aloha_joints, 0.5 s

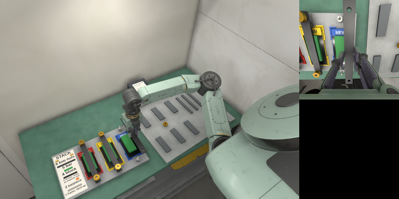R joints 35 108 -83 115 -71 89 82, 617 183 98, 0 0 -100, -3 -100 0, 26. Torso joints 588. Base. Camera 62 479 1021, 56 -39 -73, -53 -84 4
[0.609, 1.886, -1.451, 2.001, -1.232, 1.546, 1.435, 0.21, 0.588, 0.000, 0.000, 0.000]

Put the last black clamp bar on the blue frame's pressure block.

[0.526, 1.867, -1.486, 1.983, -1.265, 1.524, 1.499, 0.19, 0.588, 0.000, 0.000, 0.000]
